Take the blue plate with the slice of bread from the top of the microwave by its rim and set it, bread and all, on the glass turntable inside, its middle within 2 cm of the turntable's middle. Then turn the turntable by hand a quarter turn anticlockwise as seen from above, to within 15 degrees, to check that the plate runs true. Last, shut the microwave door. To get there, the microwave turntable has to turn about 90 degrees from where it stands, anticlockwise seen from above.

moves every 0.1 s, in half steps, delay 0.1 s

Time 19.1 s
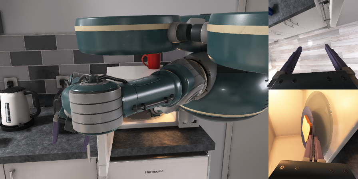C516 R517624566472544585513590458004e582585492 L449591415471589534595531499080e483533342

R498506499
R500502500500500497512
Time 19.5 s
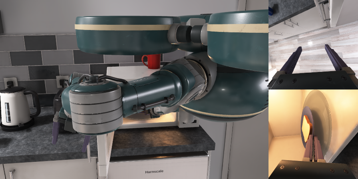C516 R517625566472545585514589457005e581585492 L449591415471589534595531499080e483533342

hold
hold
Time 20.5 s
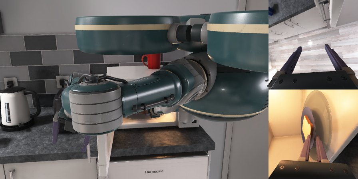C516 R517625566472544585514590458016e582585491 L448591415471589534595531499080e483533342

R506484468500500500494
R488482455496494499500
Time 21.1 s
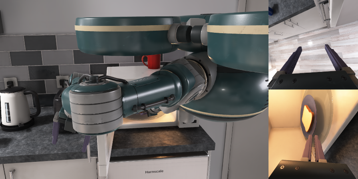C516 R505620556464552577523585453000e579584491 L448591415471589534595531499080e483533342

R420510526485476493500
R444518531488484495500
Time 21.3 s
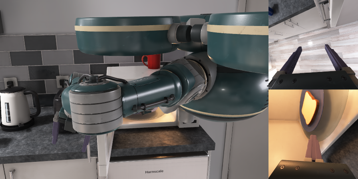C516 R497622559459557571529582451000e572580494 L449591415471589534595531499080e483533342

R466526524491490498500
R485532514
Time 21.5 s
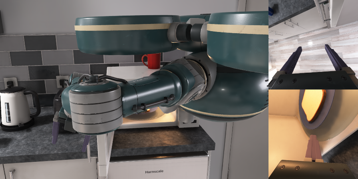C516 R493624561457560568532580449000e566576495 L448591415471589534595531499080e483533342

R495526509
R500516503
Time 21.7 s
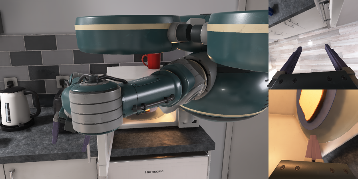C516 R492627562457560567532580449000e564575495 L448591415471589534595531499080e483533342

hold
hold
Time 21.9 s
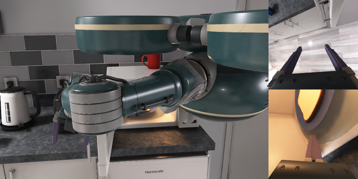C516 R492627562457560567532580449000e564575495 L448591415471589534595531499080e483533342

R503504500
hold
R504506498
R510506495500504500500
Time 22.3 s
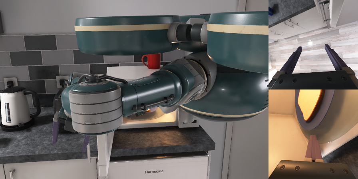C516 R492627562456560567532580449000e564575495 L448591415471589534595531499080e483533342

R516508490500508500500
R523508488498512499500
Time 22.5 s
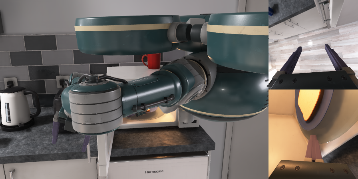C516 R493627562458559569531581449000e565577494 L448591415471589534595531499080e483533342

R527508487498516499500
R536508486498520499500
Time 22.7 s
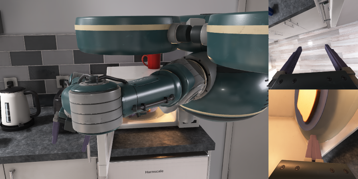C516 R495627560461559571528581448000e566578493 L448591415471589534595531499080e483533342

R543508484498522499500
R553508485497526497500
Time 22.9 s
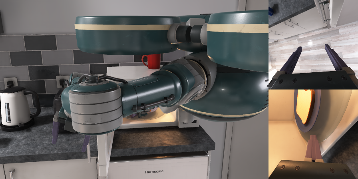C516 R499627559467559573524581446000e568580492 L448591415471589534595531499080e483533342

R559508487498530499500
R565508492498534499500
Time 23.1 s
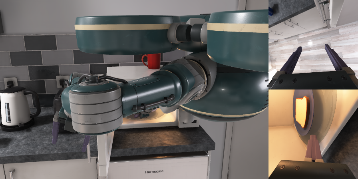C516 R505627558475559576519580444000e570582490 L448591415471589534595531499080e483533342

R569508496497536500500
R574508503497538500500
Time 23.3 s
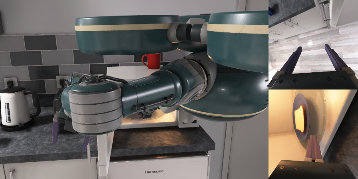C516 R511627558484559579511580442000e572584489 L448591415471589534595531499080e483533342

R574508509498540499500
R573508516498540499500
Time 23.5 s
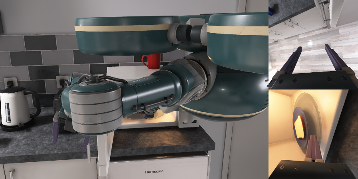C516 R519627559495559580503581441000e572584488 L448591415471589534595531499080e483533342

R568508519497538500500
R563510525497536500500
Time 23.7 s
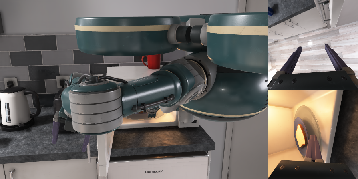C516 R525627562506559580495581441000e571583489 L448591415471589534595531499080e483533342

R554510526497532500500
R547510525496530499500
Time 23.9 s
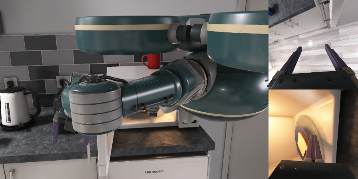C516 R531627565514559579488581442000e569582490 L448591415471589534595531499080e483533342

R539510523496526499500
R531510519497522500500
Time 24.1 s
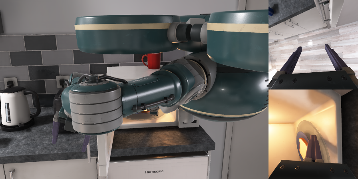C516 R534627568522560577483580443000e566579492 L448591415471589534595531499080e483533342

R525510517497518500500
R522510514498514499500
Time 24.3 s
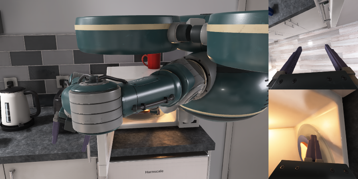C516 R536627571526559576480580444000e564577493 L448591415471589534595531499080e483533342

R518510510498512499500
R513510503497508500500
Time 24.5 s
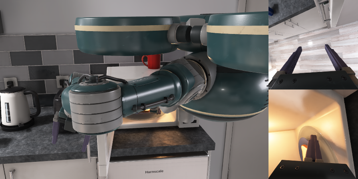C516 R538627572529559575478581445000e561574494 L448591415471589534595531499080e483533342

hold
hold
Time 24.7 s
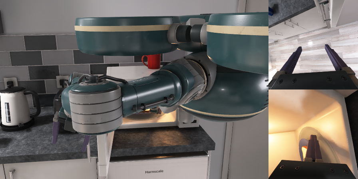C516 R538627573530559575477580445000e561574495 L448591415471589534595531499080e483533342

R503484487
R501468474498498499500
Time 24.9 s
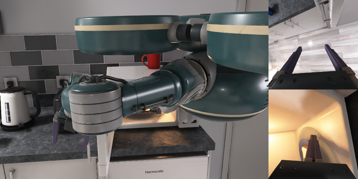C516 R538627572530560574477580445000e562575494 L448591415471589534595531499080e483533342

R486460451498488499500
R469464429498480499500
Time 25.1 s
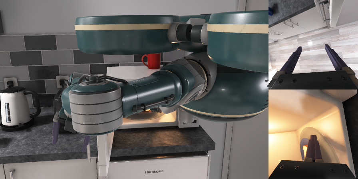C516 R537622567528560575479580444000e567579492 L449591415471589534595531499080e483533342

R455470411497474500500
R448472405497470500500
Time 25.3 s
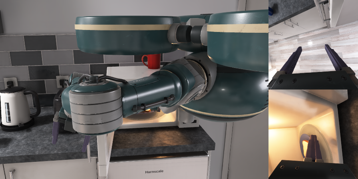C516 R532619558520561577484579441000e570583488 L448591415471590534595531499080e483533342

R449474406500470500500
R451476407500472500500
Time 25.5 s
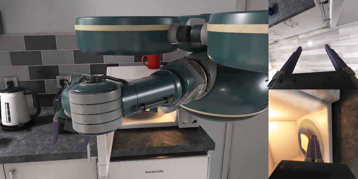C516 R527616548511561578491579439000e573586484 L448591415471589534595531499080e483533342

R462480428500478500500
R471486448500484500500
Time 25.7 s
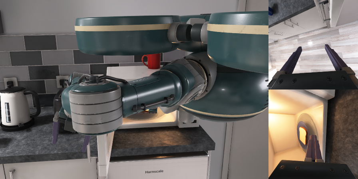C516 R523614540505561579496579439000e573588481 L448591415471589534595531499080e483533342

R484492473500492500500
hold
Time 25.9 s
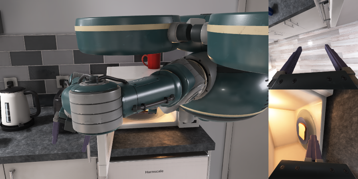C516 R521613536502561579498579439000e573588480 L448591415471589534595531499080e483533342

hold
hold
R500498500 L500498500
